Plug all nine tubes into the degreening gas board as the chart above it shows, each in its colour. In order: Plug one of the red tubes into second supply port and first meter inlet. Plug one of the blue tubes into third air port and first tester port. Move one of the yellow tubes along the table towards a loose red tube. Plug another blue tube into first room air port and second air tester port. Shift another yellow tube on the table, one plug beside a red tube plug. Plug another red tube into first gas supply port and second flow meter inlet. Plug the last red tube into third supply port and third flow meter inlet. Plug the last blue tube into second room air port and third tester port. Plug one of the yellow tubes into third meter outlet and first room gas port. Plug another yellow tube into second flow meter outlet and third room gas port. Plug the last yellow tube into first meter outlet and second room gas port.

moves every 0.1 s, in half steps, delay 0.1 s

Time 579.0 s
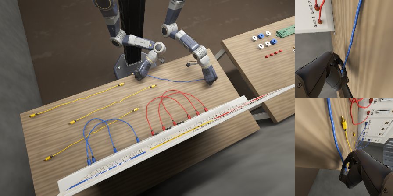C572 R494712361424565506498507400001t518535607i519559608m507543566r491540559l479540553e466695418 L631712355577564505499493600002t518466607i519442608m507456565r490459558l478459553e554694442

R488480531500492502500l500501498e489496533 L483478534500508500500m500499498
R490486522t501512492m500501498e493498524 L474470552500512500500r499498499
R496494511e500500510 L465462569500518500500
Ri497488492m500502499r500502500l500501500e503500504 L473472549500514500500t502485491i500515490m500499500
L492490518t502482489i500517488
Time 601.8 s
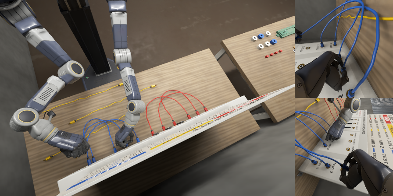C572 R439660239513563423599498514001t516534606i519557607m507545563r490544556l478542551e418663336 L486701246529565429592500538002t518465607i519441608m507455562r490457556l478458551e477670364

R456528524500538500500t504522487i503481486e501540551
R456534515500538502500t505524484i505479484
R458536513500536502500t505523485
R458538513500536500500t505521487i504481487m500500499
R458538513500536500500t504516491i503485491m500501498r499500499l501500499
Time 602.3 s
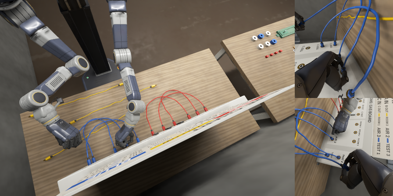C572 R426667246486564424598498480001t515535605i519557607m507545563r490544556l478542551e418674350 L486701246529565429592500538002t518465606i519441608m507455562r490457556l478458551e477670364

R456536513500536502500t504512494i502488494
R456536513502536502500i502489494e496516540
R458538513502538500500m500500501e498514539
R458538515500538500500e495514536
R456540515500536502500e495512534
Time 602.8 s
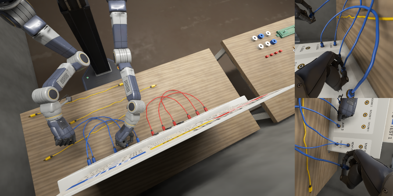C572 R413678250460564435585498447001t516535605i522557608m507546561r489544555l478542550e416680362 L486701246529565429592500538002t518465606i519441608m507455562r490457556l478458551e477670364

R454540514500536502500e496508528
R452542514500536502500e497506525
R452542514500536502500
R450544517500536500500
R448546517500536500500t505511494i499488492r500500501l500500501
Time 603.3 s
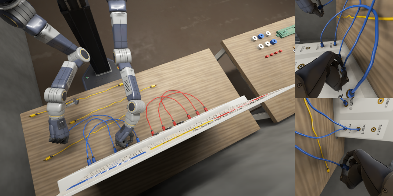C572 R399690255440564452562499421001t516535605i522557608m507546562r489544555l478542550e414683370 L486701246529565429592500538002t518465606i519441608m507455562r490457556l478458551e477670364

R448552515502538500500
R454560514502536500500
R466572511500530500500
R479580506500524502500e496504501
R491566504500516500500e499502496
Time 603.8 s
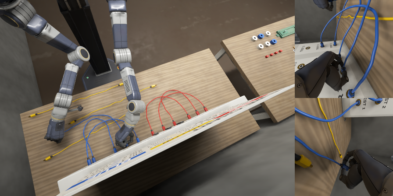C572 R385706259428564475533500405001t517535605i522557608m507546562r490544556l478542551e413684372 L486701246529565429592500538002t518465606i519441608m507455562r490457556l478458551e477670364

R498546502500508500500t503509496i499490494e497502496
R500524502500504500500t501503499i499497498
Rt500499500i500501500 Lt500475482i506528477
Rt500498500i501502500
Rt500496501i501503500
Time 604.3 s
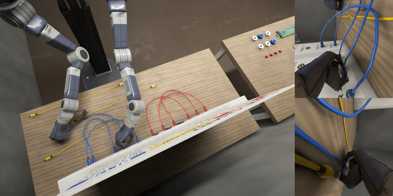C572 R384717260426564481525500403003t517534606i521558608m507546562r490544556l478542551e412685372 L486701246529565429592500538002t518465606i519441608m507455562r490457556l478458551e477670364

Rt500495501i501503500
Rt499487500i499513500m500499505r500498503l501498503
Rt498483503i496523501m500499506r500499503l501497504
Rt498481510i492531509m500498508r500499505l501499504
Rt498487510i495515509m500499507r500499503l501498503
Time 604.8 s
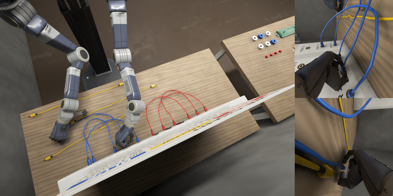C572 R384717260426564481525500403021t516521607i522571608m507545566r490542558l478540553e412685372 L486701246529565430592500538002t518465606i519441608m507455562r490457556l478458551e477670364

Rt498493507i496505507r501497504l501498503
Ri499496503m500500504r500498504l501498503
Rt499498501i499497502r500499505l500500502
R496498511t499499501r500500502
R492492522t502499501i500498501r500500502l500501501
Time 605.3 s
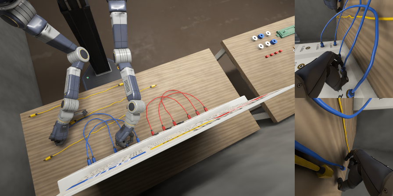C572 R384717260426564481525500403041t513509617i515587618m507543574r490540564l479538558e412685372 L486701246529565430592500538002t518465606i519441608m507455562r490457556l478458551e477670364

R495474515t502500500i500498500
R499460504t502503496i500496494l500500501
R503460495t502512488i501489488
R504466489i502490490
R503476487t502510492i502491494
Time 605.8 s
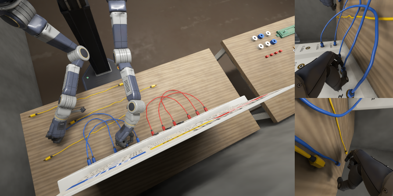C572 R384710262426564481525500403034t515512614i515580613m507543574r490540566l478539559e413685374 L486701246529565430592500538002t518465606i519441608m507455562r490457556l478458551e477670364

R502486489t501507498i501494499
R501492494t501508500i500495500
Ri501495500
Rt500498499i501497499
Rt500507496i502488495m500500497r500501498l501501499
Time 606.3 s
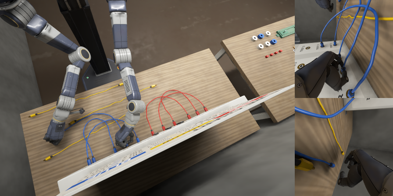C572 R384706260426564481525500403015t517526607i517569608m507543574r490540566l478539559e415683371 L486701246529565430592500538002t518465606i519441608m507455562r490457556l478458551e477670364

Rt500501500i500499500m499500500r500501500l501500501
hold
Rt501502500i500499501m500500501r500499500l501500500
Rt500499501i499502501m500500501r500499500l500501500
hold
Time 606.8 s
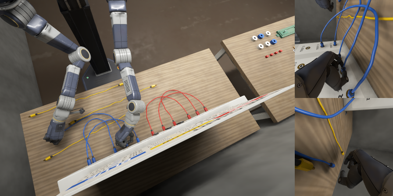C572 R384706260426564481525500403011t517528606i518565607m506543574r490540566l479539560e415683371 L486701246529565430592500538002t518465606i519441608m507455562r490457556l478458551e477670364

Rt500498501
Ri500501500r500501500
R500502500l500499500
hold
hold
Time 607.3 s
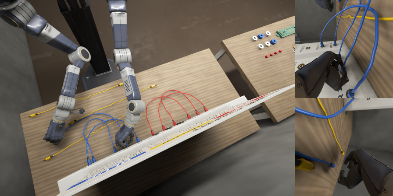C572 R384706260426564481525500403012t517528607i517566608m506543574r490540566l479540560e415683371 L486701246529565430592500538002t518465606i519441608m507455562r490457556l478458551e477670364

hold
R501500504500488500500
R501500504500478500500
R497498505500472500500
R497498507500468500500e463520520
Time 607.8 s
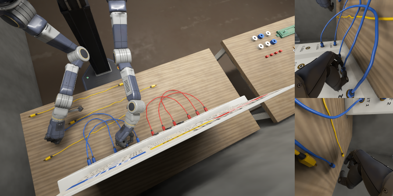C572 R384706260428564473535500406012t517528607i518566608m506543575r490540566l479539560e412685373 L486701246529565430592500538002t518465606i519441608m507455562r490457556l478458551e477670364

R499498506500468500500
R501498504500472500500
R500500502500478498500
R498500502500484498500
R498498502500492500500
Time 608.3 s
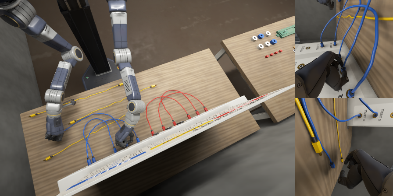C572 R385706260438564455558500419012t517528607i518566608m506543575r490540566l479539560e401690377 L486701246529565430592500538002t518465606i519441608m507455562r490457556l478458551e477670364

R500498502
hold
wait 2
R500528502507500503500
R500556502511500506500
R500554500508500507500
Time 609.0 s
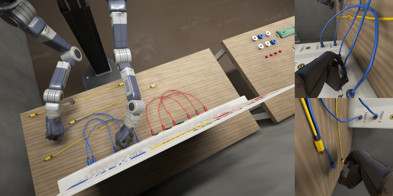C572 R385708260438565455560502420012t517528607i518566608m506543575r490540566l479539560e399691377 L486701246529565430592500538002t518465606i519441608m507455562r490457556l478458551e477670364

R500540500t500504500i500496500
R500524502t500505500i500495500
R500508502
R500504502i501495500e510498498
R500506502i501495500
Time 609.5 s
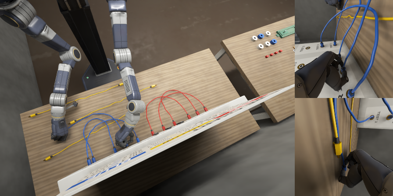C572 R385718260436564457560506420006t517532607i518563608m506543574r490540566l479539560e397692378 L486701246529565430592500538002t518465606i519441608m507455562r490457556l478458551e477670364

Rt500501500
Rt500502500i501495500
Rt501502498i501496498m500500499
Rt501510494i502488493m500500497r500500498l500501498
Rt503517489i504482488r500500497l501500497
